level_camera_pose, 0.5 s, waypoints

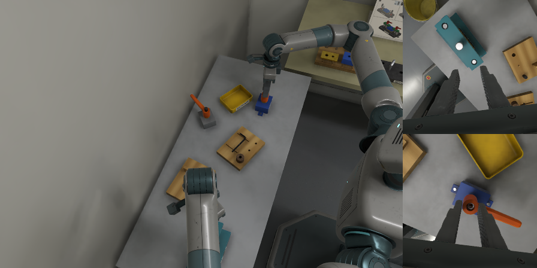R 203 1263 966, -4 100 -9, 11 9 99, 30. L -52 1049 338, 0 100 0, -62 0 79, 40. Camera 1370, -5 86 51, 100 6 0
R551816492496600491511509599030 L487762334500600500438500579040

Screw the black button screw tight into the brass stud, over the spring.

R534802470498600493511507599030
